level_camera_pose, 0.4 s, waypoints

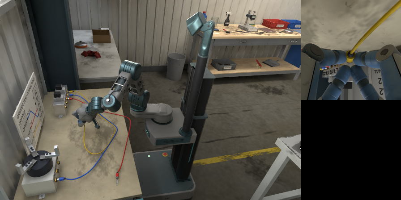R -360 812 963, -54 72 44, -84 -49 -22, 13, tips 0 -22 156, 18 0 155, 0 11 153, -12 0 153. Base. Camera 928, 4 56 83, 100 -7 0
R410703491446572544416451478013t500500500i500500500m500500500r500500500 B500500500

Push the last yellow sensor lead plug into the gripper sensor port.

R416704471435572526427451452000t500505498i493500497m500498499r503500499
